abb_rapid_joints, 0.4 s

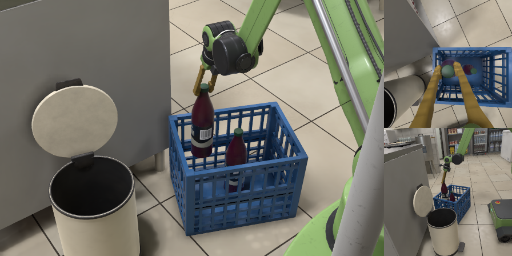R joints 13 52 154 1 69 -1, 810 -176 477, 34 -7 -94, -21 -98 0, 30. Torso joints 7. Camera -232 661 1457, 60 -46 -65, -60 -80 1
MoveAbsJ [13.0,52.2,153.5,0.6,68.8,-0.8], vmax, fine, tool0;
g_MoveTo 29.8;
Set_torso [6.8];

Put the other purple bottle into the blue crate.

MoveAbsJ [13.0,62.7,159.9,0.5,69.1,-0.6], vmax, fine, tool0;
g_MoveTo 0.3;
